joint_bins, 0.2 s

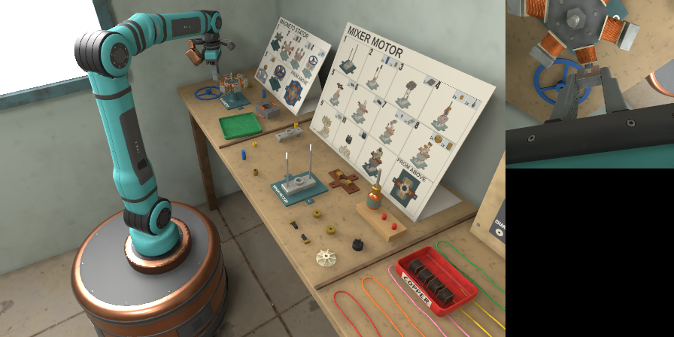R joints -66 -1 105 0 76 -110, 294 528 125, 0 0 -100, -6 -100 0, 28. Camera 545 -952 802, -7 78 -63, 100 3 -7

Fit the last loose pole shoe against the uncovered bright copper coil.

128 128 129 128 127 128 0
